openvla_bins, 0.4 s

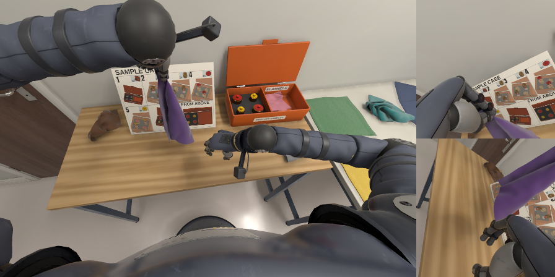R 38 60 605, 0 45 89, -90 -38 20, 41, tips 15 19 124, 23 75 126, 6 74 125, -10 40 66, -21 39 60. L -120 -166 429, -8 35 93, 37 88 -30, 0, tips 15 -43 124, 24 -46 124, 7 -51 127, -10 -42 56, -22 -41 51. Base. Head -8 58. Camera 1525, 0 -53 -85

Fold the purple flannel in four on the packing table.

105 134 108 174 120 112 82 128 132 128 128 124 128 128 124 128 128 128 128 128 128 128 128 128 128 128 128 128 1 128 128 128 128 128 128 128 128 128 128 128 128 128 128 128 128 128 128 128 128
